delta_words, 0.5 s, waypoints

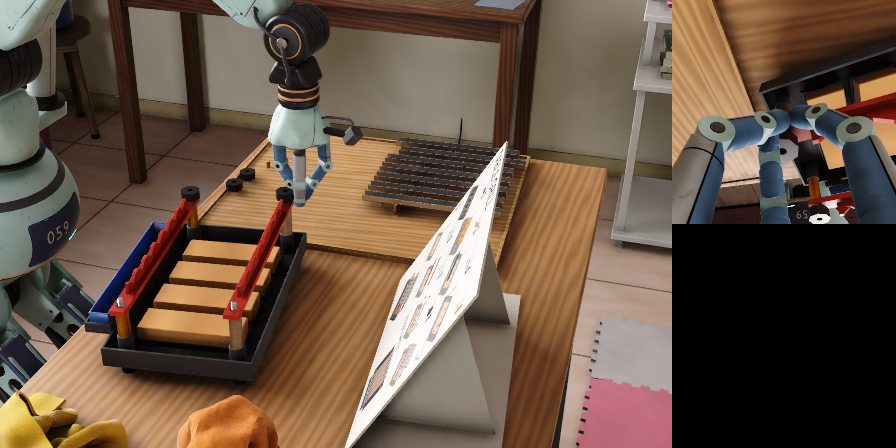R -56 670 1306, 0 100 0, -86 0 -50, 4, tips 0 -4 143, 9 8 147, -12 -8 144. Base. Camera 1585, 0 48 87, 100 1 0

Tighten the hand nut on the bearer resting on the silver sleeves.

R left 1 up 4 near 1 tipaway 0 open 33t500478503i513505500m486533503 B500500500
